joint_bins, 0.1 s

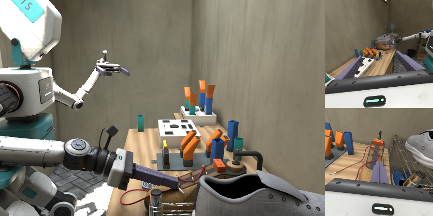R joints 126 95 -140 104 -162 18 69, 580 -534 98, 94 -9 -34, -9 -100 2, 0. L joints 34 50 18 101 -58 89 -31, 439 274 323, 32 -94 -15, -94 -33 7, 128. Torso joints 213. Base. Camera 445 -1091 431, 18 96 -22, 98 -18 1

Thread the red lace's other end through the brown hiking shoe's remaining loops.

130 127 125 128 123 129 134 30 128 128 128 128 128 128 128 255 128 128 128 128
